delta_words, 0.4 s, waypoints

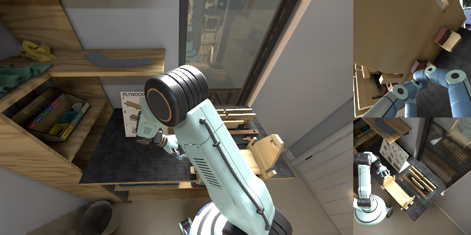R 63 595 336, 81 59 3, -59 81 -3, 13, tips 0 20 138, 11 5 135, -10 3 134. Base. Camera 696, 0 72 70, 100 0 0

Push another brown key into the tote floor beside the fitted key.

R right 0 close 3t500480509i506505474m494506475 B500500500
